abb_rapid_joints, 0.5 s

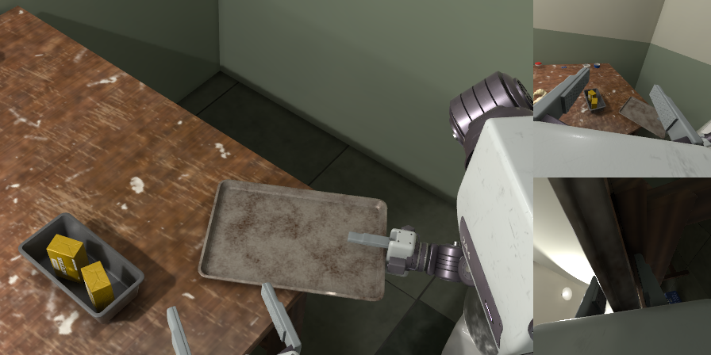R joints -44 9 -11 77 50 43 -50, 193 -359 861, 94 -33 -4, -4 3 -100, 39. L joints 51 52 -25 122 -44 18 -99, 488 73 1383, 24 -97 -7, -97 -24 -7, 104. Torso joints 892. Camera 506 475 2093, -10 -64 -76, -99 11 4
T_ROB_R: MoveAbsJ [-43.6,9.4,-11.2,76.8,50.0,42.9,-49.6], vmax, fine, tool0;
T_ROB_R: g_MoveTo 39.4;
T_ROB_L: MoveAbsJ [51.2,52.1,-25.3,122.1,-44.1,17.6,-99.2], vmax, fine, tool0;
T_ROB_L: g_MoveTo 104.0;
Set_torso [892.2];

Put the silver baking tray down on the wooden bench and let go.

T_ROB_R: MoveAbsJ [-49.7,3.9,-8.8,72.6,53.1,53.6,-45.2], vmax, fine, tool0;
T_ROB_R: g_MoveTo 50.0;
